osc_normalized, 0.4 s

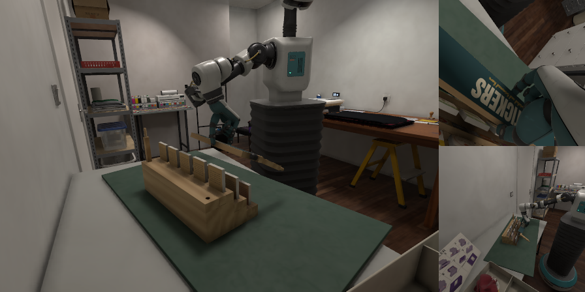R 396 -440 180, 32 -23 -92, -37 87 -34, 32, tips 15 16 124, 15 80 125, 6 45 63, -10 43 56, -22 41 51. Base. Camera 1112 -579 387, -94 18 -29, 19 98 -4

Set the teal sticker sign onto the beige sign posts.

[0.165, -0.228, 0.284, -0.402, -0.211, 0.020, 0.66, -0.005, -0.015, 0.006, 0.004, 0.007, 0.000, 0.000, 0.000, 0.000, 0.000, 0.000, 0.000, 0.000, 0.000, 0.000, 0.000, 0.000, 0.000]
